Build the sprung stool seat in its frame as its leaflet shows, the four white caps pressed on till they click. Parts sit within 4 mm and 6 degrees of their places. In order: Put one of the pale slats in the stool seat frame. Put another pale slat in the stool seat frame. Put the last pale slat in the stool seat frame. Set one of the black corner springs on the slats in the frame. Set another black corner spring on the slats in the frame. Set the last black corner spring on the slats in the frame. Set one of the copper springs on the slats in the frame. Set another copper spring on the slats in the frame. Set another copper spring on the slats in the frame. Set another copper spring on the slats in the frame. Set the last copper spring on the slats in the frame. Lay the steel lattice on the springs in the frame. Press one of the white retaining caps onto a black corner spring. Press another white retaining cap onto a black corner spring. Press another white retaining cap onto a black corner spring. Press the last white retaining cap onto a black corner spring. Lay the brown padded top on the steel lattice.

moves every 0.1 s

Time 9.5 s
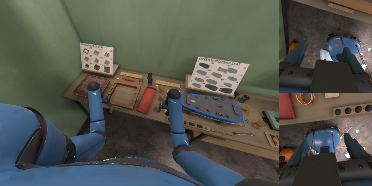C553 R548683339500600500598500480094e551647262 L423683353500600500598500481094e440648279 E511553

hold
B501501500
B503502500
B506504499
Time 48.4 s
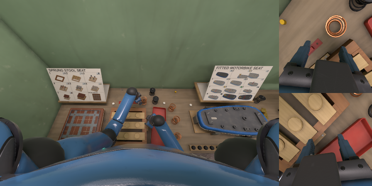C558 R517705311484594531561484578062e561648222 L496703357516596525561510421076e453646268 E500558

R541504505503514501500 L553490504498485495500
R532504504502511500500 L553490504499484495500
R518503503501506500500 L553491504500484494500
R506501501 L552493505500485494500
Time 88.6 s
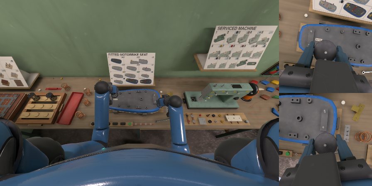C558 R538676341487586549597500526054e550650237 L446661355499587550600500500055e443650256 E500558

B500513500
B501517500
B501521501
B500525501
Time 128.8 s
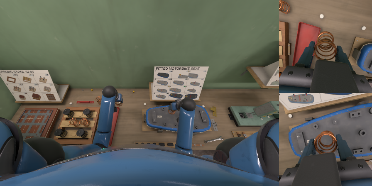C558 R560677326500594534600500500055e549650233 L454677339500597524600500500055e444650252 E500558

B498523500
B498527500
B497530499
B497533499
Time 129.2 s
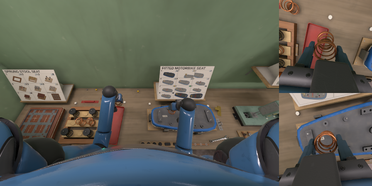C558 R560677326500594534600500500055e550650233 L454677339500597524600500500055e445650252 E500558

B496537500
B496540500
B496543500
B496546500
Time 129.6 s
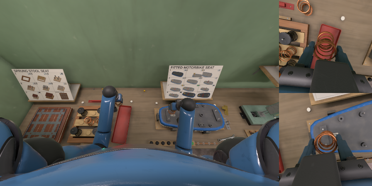C558 R560677326500594534600500500055e551650233 L454677339500597524600500500055e446650252 E500558

B496549499
B495551499
L499499500 B495552500
B495554500
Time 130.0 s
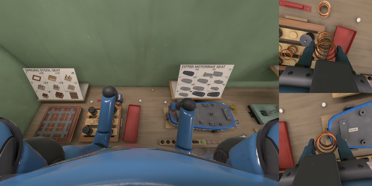C558 R560677326500594534600500500055e552650233 L454677339500597524600500500055e447650252 E500558

B495556499
B494556499
B495557500
B495558500
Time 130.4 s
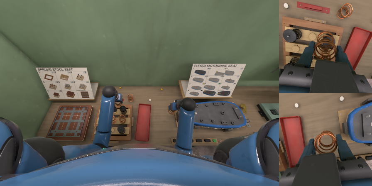C558 R560677326500594534600500500055e552650233 L454677339500597524600500500055e447650252 E500558

B495558499
B494558499
B494557500
B495557500
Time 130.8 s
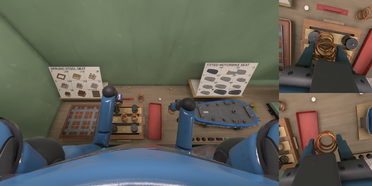C558 R560677326500594534600500500055e552650233 L454677339500597524600500500055e447650252 E500558

B495556500
B495554499
B495552499
B495550500
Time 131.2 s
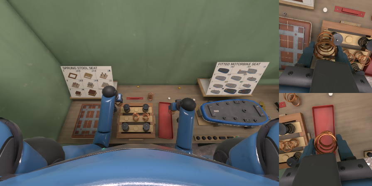C558 R560677326500594534600500500055e552650233 L454677339500597524600500500055e447650252 E500558

B495548500
B496546500
B496543500
B496540499
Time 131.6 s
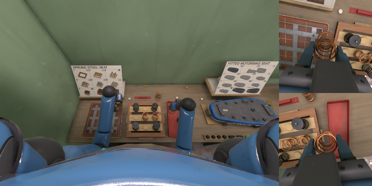C558 R560677326500594534600500500055e552650233 L454677339500597524600500500055e447650252 E500558

B497537499
B497533500
B497529500
B498526500
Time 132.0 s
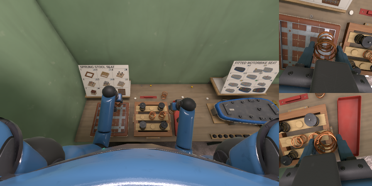C558 R560677326500594534600500500055e551650233 L454677339500597524600500500055e446650252 E500558

B498523500
B498518500
B499514500
B499510500
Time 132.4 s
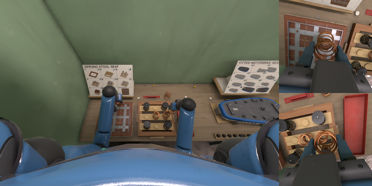C558 R560676326500594534600500500055e550650233 L454677339500597524600500500055e445650252 E500558

B499506500
hold
hold
hold
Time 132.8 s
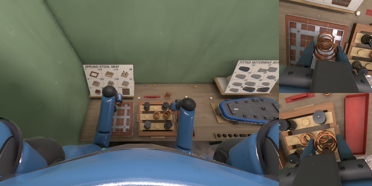C558 R560677326500594534600500500055e549650233 L454677339500597524600500500055e444650252 E500558

hold
hold
R487502505
R475506512
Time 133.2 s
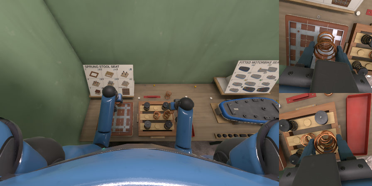C558 R557678328500594534600500500055e549650233 L454677339500597524600500500055e444650252 E500558

R467511520
R464515526
R465520529
R468525528
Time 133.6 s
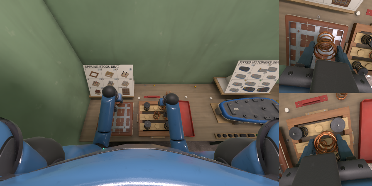C558 R541686339500594534600500500055e550651241 L454677339500597524600500500055e444650252 E500558

R474532524
R482537519
R490534511
R496527505
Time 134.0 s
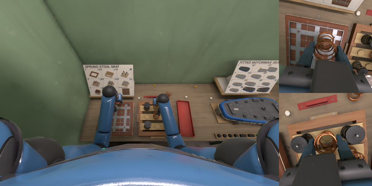C558 R534701347500594534600500500055e549650248 L454677339500597524600500500055e444650252 E500558

R499515501
R500504499
hold
hold
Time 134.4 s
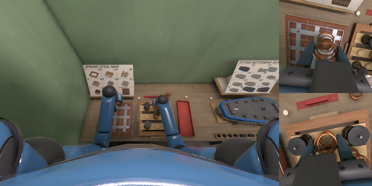C558 R534703347500594534600500500055e549650248 L454677339500597524600500500055e444650252 E500558

R500507499
R500513499
R500513499
R500511500500500500510
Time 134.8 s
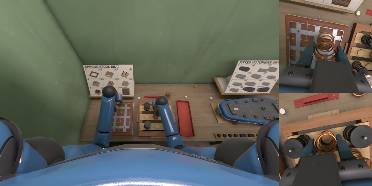C558 R534708347500594534600500500055e549650248 L454677339500597524600500500055e444650252 E500558

R500506500500500500509
hold
hold
R500498500 L502501499
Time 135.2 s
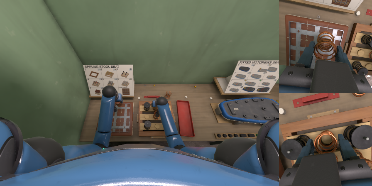C558 R534709347500594534600500500064e549650248 L454677339500597524600500500055e444650252 E500558

R500485500 L511506497499500500500
R502473502500500500512 L522511494497500500500
R513473512 L533516492496500500500
R526480523 L540518490496500500500
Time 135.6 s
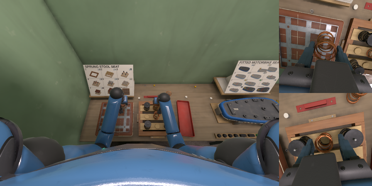C558 R538699351500594534600500500066e549650251 L466683337500598520600500500055e445650252 E500558

R534492531 L544518489495500500500
R538503534 L545518489494500499500
R539508535 L545517490495500499500
R538510535 L545516489495500499500
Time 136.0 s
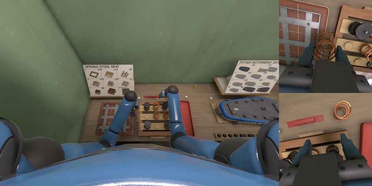C558 R554701365500594534600501500076e551648264 L485691331499599512600501500055e449649254 E500558

R537512535501500499500 L545515488495500499500
R535513533 L545514488495500499500
R527514526 L545514489495500499500
R517515517 L542515490495500500500
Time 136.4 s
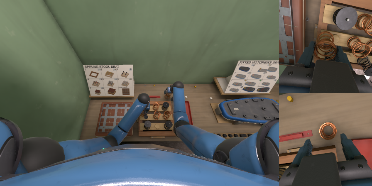C558 R568707379500594534600500500076e556643279 L505698326499600504600501500055e456648260 E500558

R508509508 L532516492496500500500
R502502502 L520514494497500499500
L509508496
R498499499
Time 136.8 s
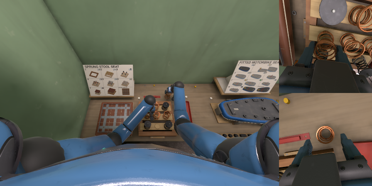C558 R569709380500594534600500500076e556641282 L513703324500600500600500500055e461646263 E500558

hold
hold
hold
hold
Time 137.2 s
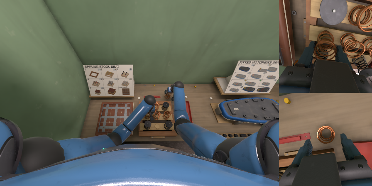C558 R569709380500594534600500500076e556641282 L513703324500600500600500500055e461646263 E500558

R500508503 L500505501
R500516506500499500500 L500511502
R500518507 L500511502
R501517507500500500500 L500509501
